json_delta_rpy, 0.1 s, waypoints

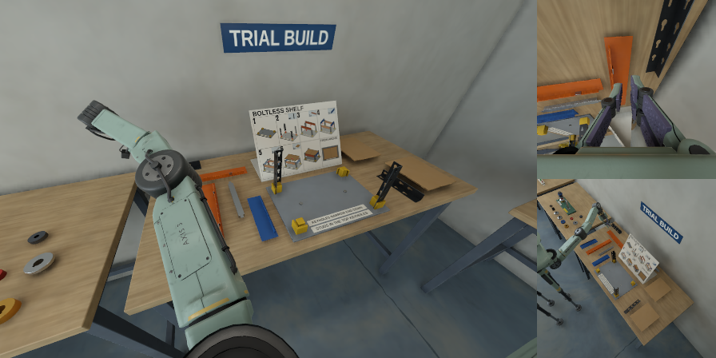R 921 129 117, 20 -50 -84, 98 3 21, 13. Base. Head -20 39. Camera 234 -31 507, 73 -26 -63, -34 -94 0

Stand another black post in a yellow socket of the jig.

{"arm": {"position": {"x": 1.6, "y": 1.3, "z": -2.4}, "rotation": {"roll": -0.1, "pitch": 0.2, "yaw": 0.0}}, "base": {"forward": 29.0, "left": 21.8, "turn_left": 0.0}}
